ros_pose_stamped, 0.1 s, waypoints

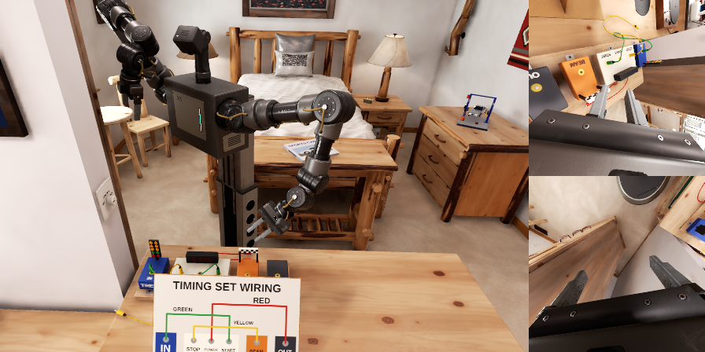R 332 -91 1380, 6 -28 -96, 13 95 -28, 110. L 239 498 1057, 53 -48 -70, 12 -77 62, 30. Base. Camera 845 1109 1796, -63 -59 -51, -69 72 2
right_pose: {position: {x: 0.3319, y: -0.0908, z: 1.3803}, orientation: {x: 0.062, y: 0.987, z: -0.142, w: 0.037}}
right_gripper: {position: 0.1100}
left_pose: {position: {x: 0.2389, y: 0.4981, z: 1.0567}, orientation: {x: 0.910, y: 0.146, z: 0.241, w: 0.304}}
left_gripper: {position: 0.0296}
base: {forward: 0.0000, left: 0.0000, turn_left: 0.000}

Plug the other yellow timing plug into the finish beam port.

right_pose: {position: {x: 0.3321, y: -0.0927, z: 1.3805}, orientation: {x: 0.061, y: 0.988, z: -0.140, w: 0.036}}
left_pose: {position: {x: 0.2397, y: 0.4976, z: 1.0572}, orientation: {x: 0.910, y: 0.146, z: 0.241, w: 0.304}}
base: {forward: 0.0000, left: 0.0000, turn_left: 0.040}
